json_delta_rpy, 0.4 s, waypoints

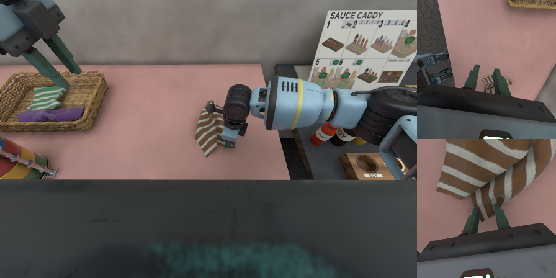R 453 -78 816, 0 0 -100, 95 -31 0, 33. L 417 275 1142, 0 0 -100, 99 -16 0, 31. Base. Head 0 60. Camera 150 0 1354, 50 0 -87, 0 -100 0

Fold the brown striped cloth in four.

{"right": {"position": {"x": 0.0, "y": 0.1, "z": -4.9}}, "left": {"position": {"x": 0.1, "y": 0.1, "z": -0.4}}, "base": {"forward": -0.1, "left": 0.0, "turn_left": 0.0}}
